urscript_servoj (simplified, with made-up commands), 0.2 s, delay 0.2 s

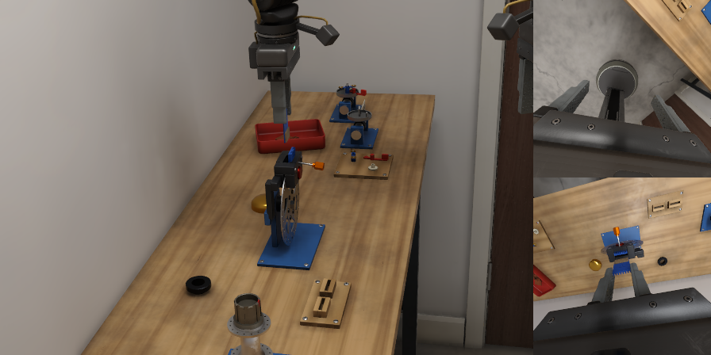R joints 114 18 -131 54 -77 38 145, 659 -321 252, -1 0 -100, 39 92 0, 29. L joints 148 0 -122 117 -36 39 -151, 386 23 329, 0 0 -100, 0 -100 0, 110. Torso joints 748. Camera 895 896 719, -15 -89 -43, -98 19 -6
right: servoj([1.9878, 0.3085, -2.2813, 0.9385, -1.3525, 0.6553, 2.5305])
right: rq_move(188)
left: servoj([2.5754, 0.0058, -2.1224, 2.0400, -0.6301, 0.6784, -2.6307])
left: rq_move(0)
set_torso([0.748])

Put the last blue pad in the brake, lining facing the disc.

right: servoj([1.9615, 0.3251, -2.2576, 0.9483, -1.3399, 0.6239, 2.5645])
right: rq_move(255)
left: servoj([2.5752, 0.0060, -2.1222, 2.0413, -0.6299, 0.6777, -2.6300])
